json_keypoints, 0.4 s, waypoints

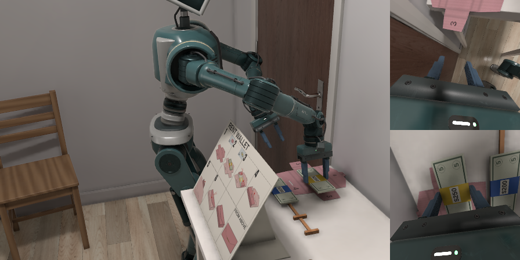R 459 -343 53, 6 -20 -98, -97 -23 -1, 65. L 372 -49 57, 43 -31 -85, -90 -26 -36, 50. Base. Camera 66 -1637 828, -1 92 -40, 100 -1 -6
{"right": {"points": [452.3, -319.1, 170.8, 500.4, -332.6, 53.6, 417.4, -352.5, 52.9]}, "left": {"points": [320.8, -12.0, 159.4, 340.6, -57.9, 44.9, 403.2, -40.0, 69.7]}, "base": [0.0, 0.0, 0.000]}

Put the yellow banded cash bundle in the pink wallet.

{"right": {"points": [464.5, -254.0, 165.7, 510.2, -268.1, 48.5, 431.1, -284.9, 47.5]}, "left": {"points": [322.0, -11.4, 159.4, 340.8, -58.0, 45.0, 403.7, -40.2, 69.3]}, "base": [-0.3, 0.0, 0.000]}
